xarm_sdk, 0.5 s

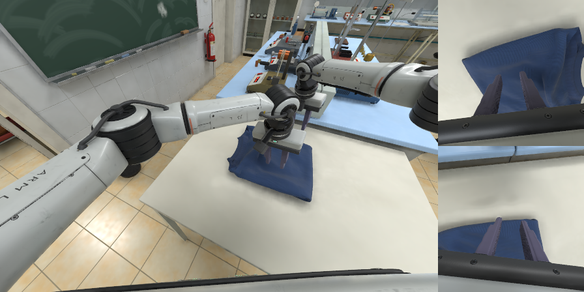R 633 -382 912, 8 -28 -96, -72 -68 14, 39. L 441 -220 911, 7 -26 -96, 59 79 -17, 38. Base. Head -3 48. Camera 149 -4 1332, 67 -4 -74, -5 -100 0
right.set_servo_cartesian([632.5, -381.5, 911.9, 171.8, -14.7, -44.5])
right.set_gripper_position(259)
left.set_servo_cartesian([440.9, -219.7, 911.4, -169.8, 12.3, 145.2])
left.set_gripper_position(252)
base.move(0.0, 0.0, 0.0)
head.move(-3.1, 48.0)

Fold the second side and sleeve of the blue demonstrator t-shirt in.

right.set_servo_cartesian([632.4, -382.1, 912.1, 171.9, -14.8, -44.5])
left.set_servo_cartesian([440.9, -220.5, 911.5, -169.9, 12.2, 145.2])
base.move(0.0, 0.0, 12.9)
